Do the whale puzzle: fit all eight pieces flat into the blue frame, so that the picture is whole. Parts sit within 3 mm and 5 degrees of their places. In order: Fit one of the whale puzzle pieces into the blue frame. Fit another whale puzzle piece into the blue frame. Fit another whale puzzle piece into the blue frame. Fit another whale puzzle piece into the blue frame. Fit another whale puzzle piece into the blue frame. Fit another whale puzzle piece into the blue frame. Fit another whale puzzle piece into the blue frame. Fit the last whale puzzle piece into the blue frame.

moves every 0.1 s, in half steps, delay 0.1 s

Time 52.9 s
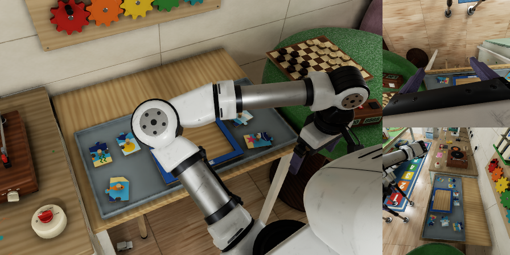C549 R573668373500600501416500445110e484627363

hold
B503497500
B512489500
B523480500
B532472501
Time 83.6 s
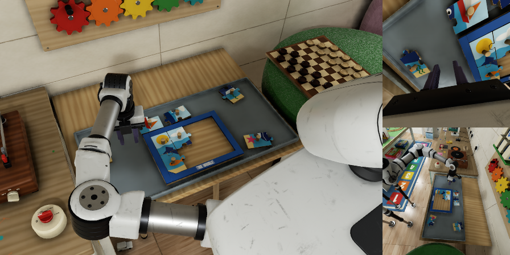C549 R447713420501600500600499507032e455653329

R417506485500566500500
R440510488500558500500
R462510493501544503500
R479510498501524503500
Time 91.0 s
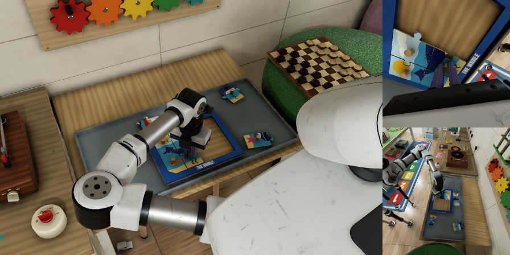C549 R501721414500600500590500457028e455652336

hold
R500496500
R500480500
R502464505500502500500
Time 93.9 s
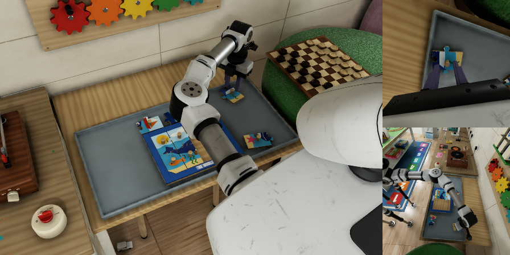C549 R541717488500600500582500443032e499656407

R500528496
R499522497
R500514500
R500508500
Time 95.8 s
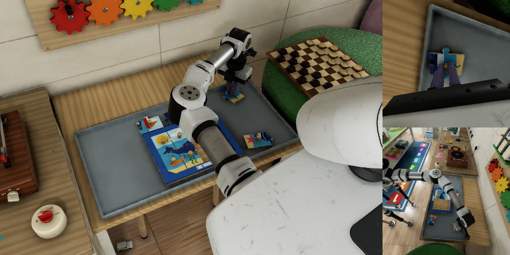C549 R541720487500600501582500442012e498656406

R482442456497506501500
R472458432498508499500
R465482412498508499500
R460496403498508499500
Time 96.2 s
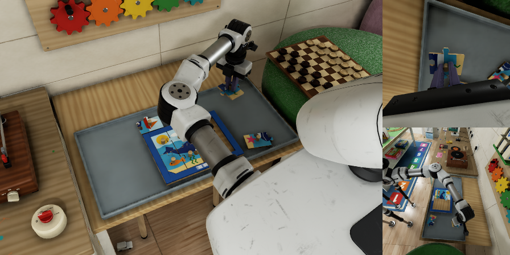C549 R535710473500600501578500438012e486650396

R462498402498510499500
R462500402498510499500e434500425
R462500402498510499500
R462500404498510499500
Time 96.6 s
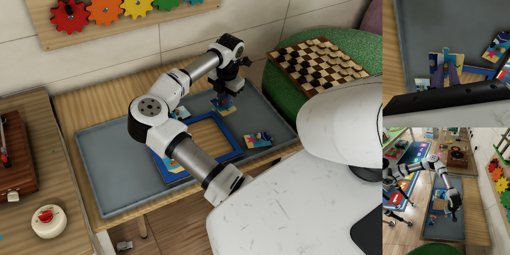C549 R526710452500600500574500432012e471649379

R462500404500510500500
R460500403500508500500
R462500404498508499500
R466508415498508499500
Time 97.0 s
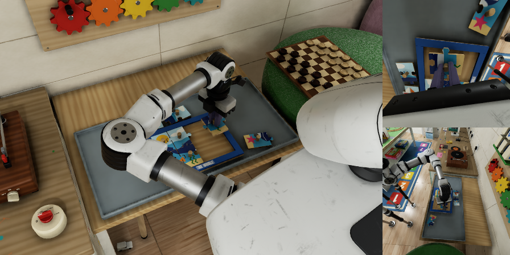C549 R518710431500600501569501428012e461648360

R473518430498508499500
R483526456
R493528480
R498522495
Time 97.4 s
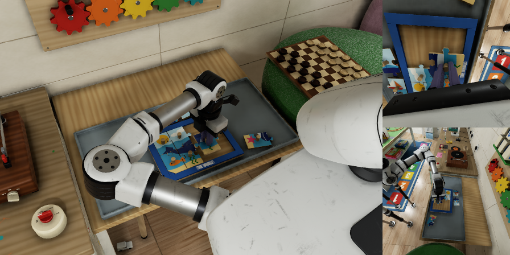C549 R514715420500600500566500425012e458650349

R500514500
R500510500
R500506500
R500502500
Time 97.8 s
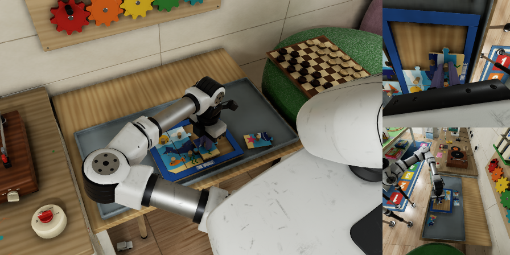C549 R514718420500600500566500425012e458651349

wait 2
R500502500
R501504498
R503508499
R502510501
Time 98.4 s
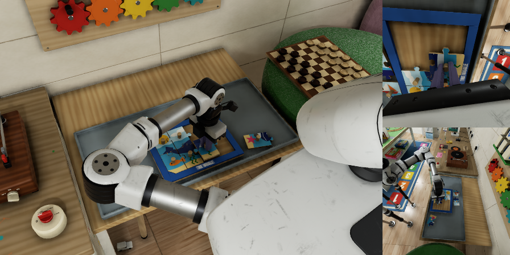C549 R514719420500600500566500425012e457652349

R500510500
R500510500
R500510500
R500510500
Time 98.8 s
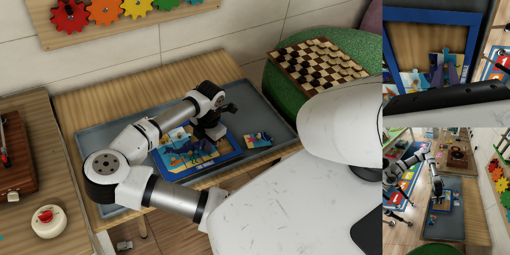C549 R514721420500600500566500425012e457653350

R500508500
R500500500
hold
hold
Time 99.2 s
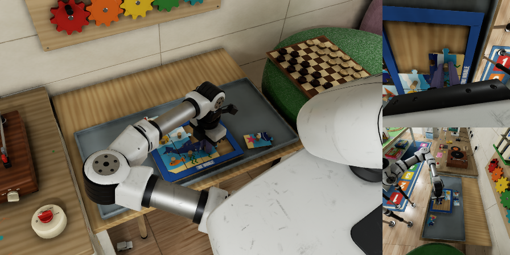C549 R514721420500600500566500425012e457653350

hold
hold
hold
R500500500500500500520
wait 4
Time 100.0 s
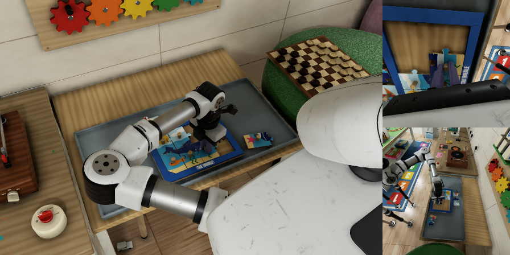C549 R514721420500600500566500425026e457653350

hold
R500496500500502500500
R499480502500510500500
R495464507500518500500
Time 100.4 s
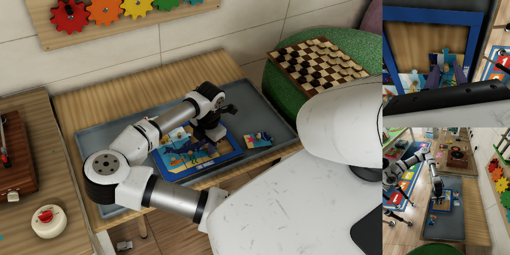C549 R514720420500600500565500424032e457652350

R480464533500526500500
R464472561500532500500
R453488582500534500500
R448498589500534500500
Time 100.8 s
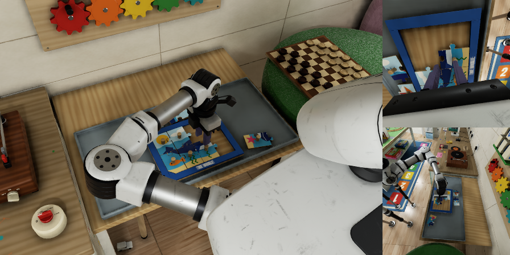C549 R507713432500600500545500411032e459651355

R447502591500534500500
R447504591502534501500
R450508583502534501500
R457508573502534501500
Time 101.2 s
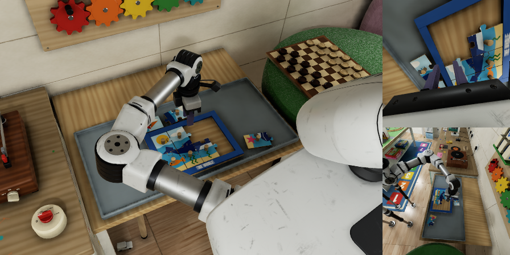C549 R497714449500600500524499403032e463654367

R469510554502530501500
R478510537502524501500
R487510521502514501500
R494510510
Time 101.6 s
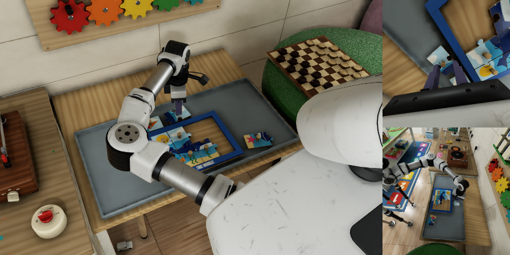C549 R491715460500600500504500400032e466656373

R498508506
R499506502
hold
hold
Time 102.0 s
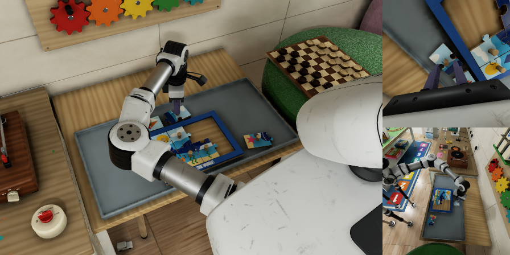C549 R490717461500600500503500400032e466656373

hold
R500512500
R500524500
R500526500
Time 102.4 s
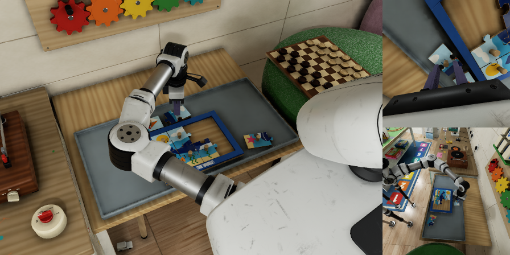C549 R490720461500600500503500400032e466658373

R502520501
R502514501
R500508500
hold
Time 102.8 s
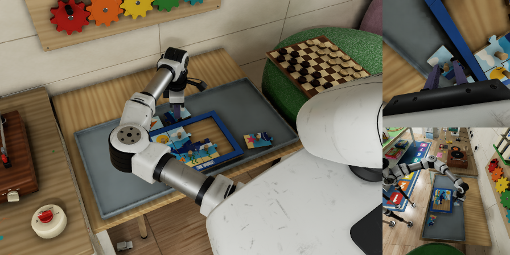C549 R490723461500600500503500400032e466659373

R500502500
R500500500500500500468
R500500500
hold
hold
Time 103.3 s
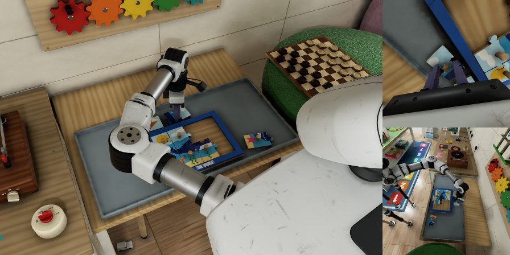C549 R490723461500600500503500400021e466659373

hold
hold
hold
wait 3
R500482500
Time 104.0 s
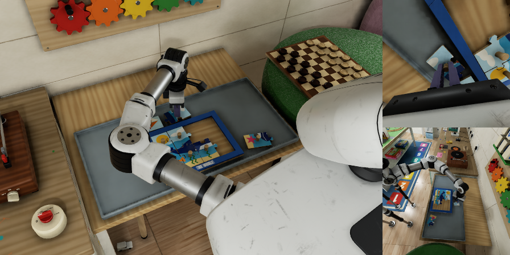C549 R490723461500600500503500400012e466659373

R500464500500496500500
R503452493500474500500
R510452487498448499500
R517462475498430499500
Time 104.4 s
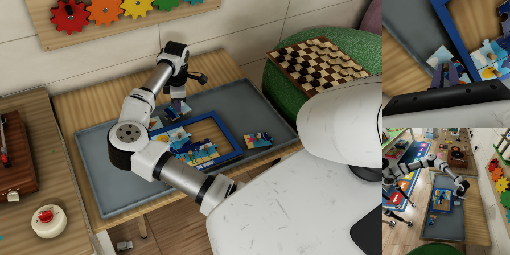C549 R491714459500600500523500403012e466654372

R524476462499420502500
R529486456499416502500
R530494454498416499500e488488471
R530498454498416499500e488492471
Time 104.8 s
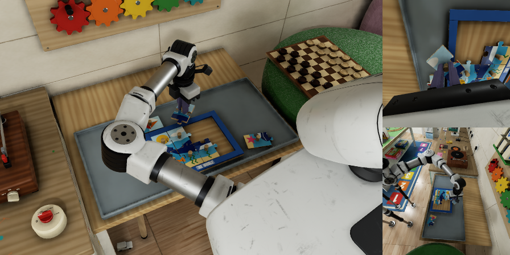C549 R498710449500600500580500440012e463650366

R529502456500416500500
R531508456500424500500
R528516459498436499500
R519522471498460499500
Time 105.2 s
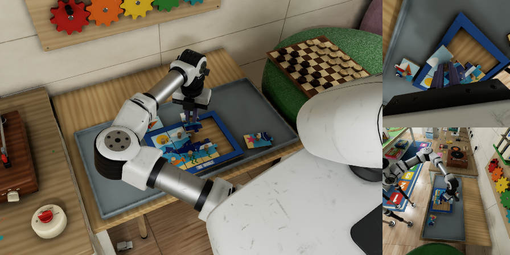C549 R504712441500600500599500485012e461647360

R511526485
R505524493500498500500
R501516498
R500508500
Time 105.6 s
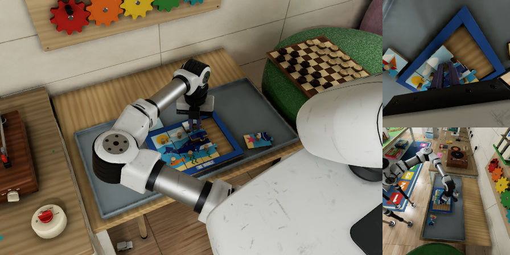C549 R505717439500600500600500491012e461649360

R500506500
hold
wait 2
R500502500
R501504503500498500500
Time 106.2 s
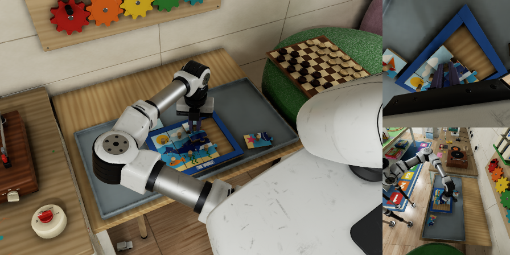C549 R505718439500600500600500491012e461649360

R503506503
R502508501
R500510500
R500510500
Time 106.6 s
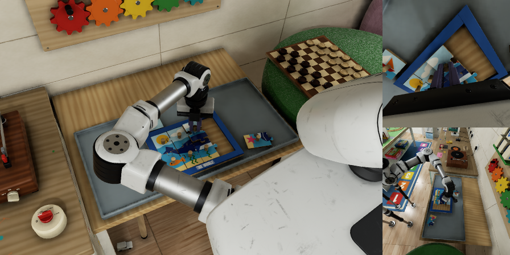C549 R505720439500600500600500492012e461650360

R500510500
R500510500
R500508500
R500500500
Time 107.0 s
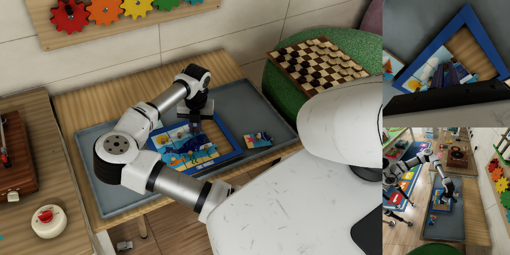C549 R505721439500600500600500492012e461651360

hold
hold
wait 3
R500500500500500500520
hold
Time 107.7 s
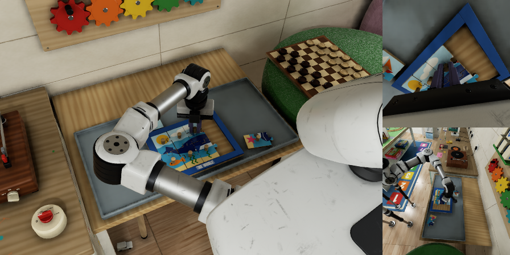C549 R505721439500600500600500492012e461651360

hold
hold
R500498500500502500500
R500482500500514500500
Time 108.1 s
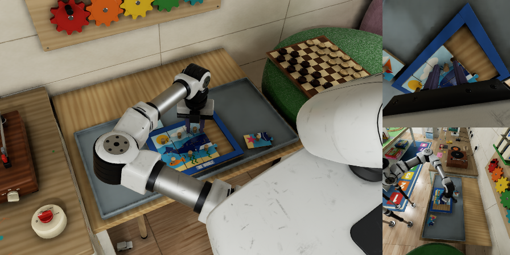C549 R505721439500600500600500491032e461651360

R506466500500530500500
R532464496500544500500
R564470492500556500500
R584482489500560500500
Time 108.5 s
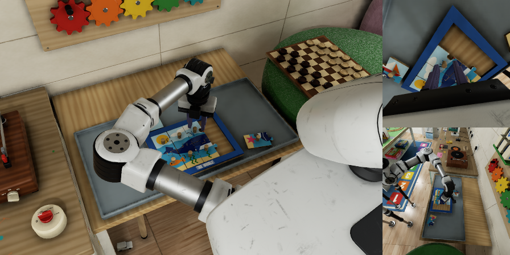C549 R510714438500600500594500467032e462648363

R594496487500560500500
R599502487500560500500
R599502487501558498500
R599502487499558497500
